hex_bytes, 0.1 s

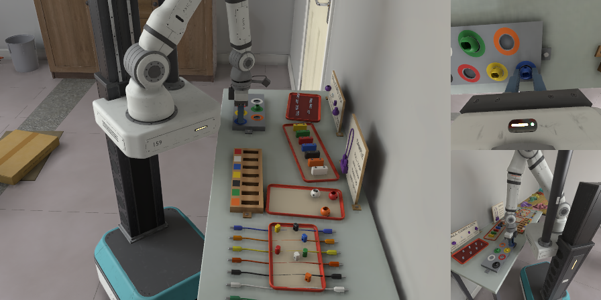R 56 809 1421, 0 100 -1, -2 -1 -100, 26. Base. Camera 846, 0 56 83, 100 0 0

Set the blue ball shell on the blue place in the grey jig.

8017FE806800800800AAB800800800
